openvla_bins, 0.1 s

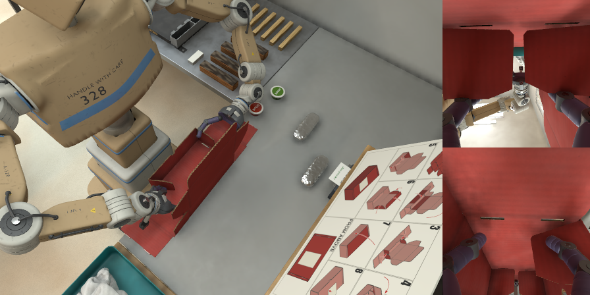R -151 163 1089, 30 3 95, -80 -53 27, 76, tips 0 -47 146, 0 46 147. L -33 -19 1134, -60 75 -27, 80 54 -27, 80, tips 0 49 146, 0 -48 146. Base. Camera 1070, -1 -48 -88

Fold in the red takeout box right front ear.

127 120 133 126 125 131 153 128 128 128 128 128 128 128 128 128 128 128 128 177 128 128 128 128 128 128 128 128 128
